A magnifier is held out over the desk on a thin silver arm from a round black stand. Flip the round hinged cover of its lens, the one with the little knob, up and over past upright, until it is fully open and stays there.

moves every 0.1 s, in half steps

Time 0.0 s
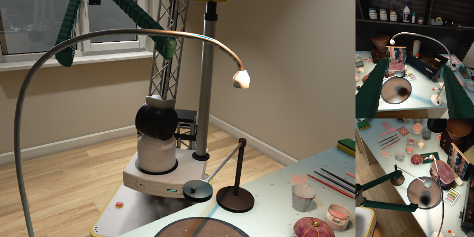C523 R472529408537546420409501458190e501462600

R500500500500500500460
R507510492502496501460
R519528479505488504460
R530548467509480506460
R539562460509474506460
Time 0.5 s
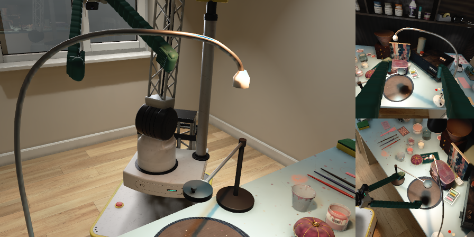C523 R477537403543551426414499449167e495460594

R544568455509470506460
R544568453509470506460
R544568453509468506460
R544566453509468506460
R542568452507470505460
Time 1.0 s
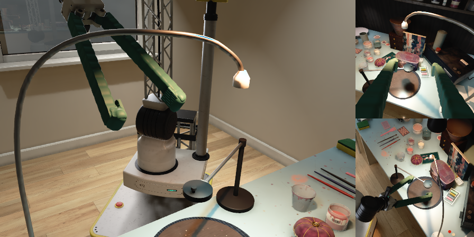C523 R490555390557561445431499427123e479458566

R544568455507470505468
R539560460505472504500
R533552466504476501500
R523532479502484501500
R508514490
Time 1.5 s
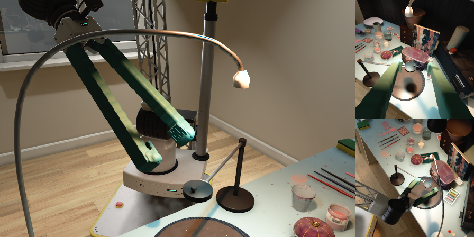C523 R498568382565565461448500415095e470460540

R503498499
R500500500
R500500500498500499460
R514510492498502499460
R534528479500502500460
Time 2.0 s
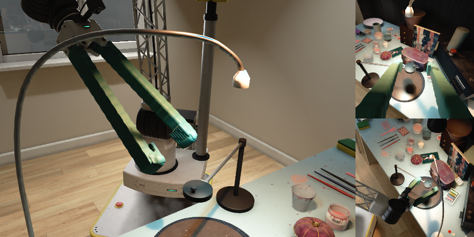C523 R501570380565564459447500415090e470460539

R547542469500502500460
R547548467500504500460
R541544473500504500460
R529536481498504499460
R517524489498502499460
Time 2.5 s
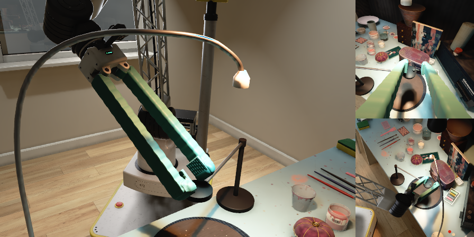C523 R511581374564564458445500416046e472462533

R508514497500502500460
R503508499500500500466
hold
hold
hold
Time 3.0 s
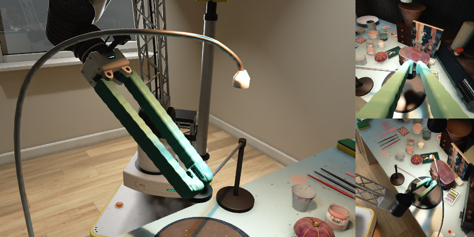C523 R512582373564564458445500416010e472462532

hold
R502498501494500504500
R503496503488500508497
R504492506480502512500
R505490509476502517500
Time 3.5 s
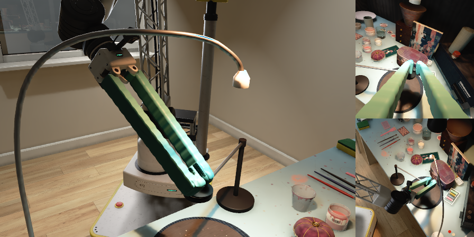C523 R512581374560563451445488417009e474461538

R505488510474500518500
R507490509474498518500
R506492511476498518500
R506492511476498518500
R507492509476498518500
